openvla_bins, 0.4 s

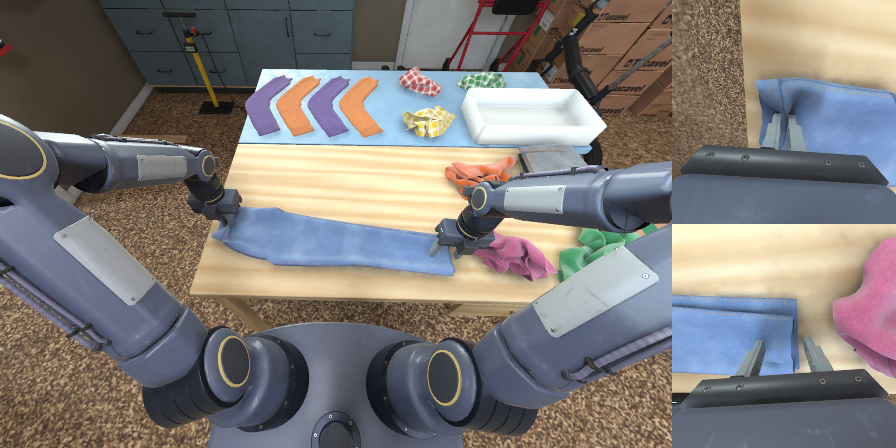R 282 74 685, -9 54 84, 99 9 6, 56. L -297 -5 738, 0 53 85, 100 2 -2, 9. Base. Camera 1438, 0 -54 -84

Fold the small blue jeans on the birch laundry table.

128 130 130 128 128 128 129 128 128 128 128 128 128 9 128 128 128
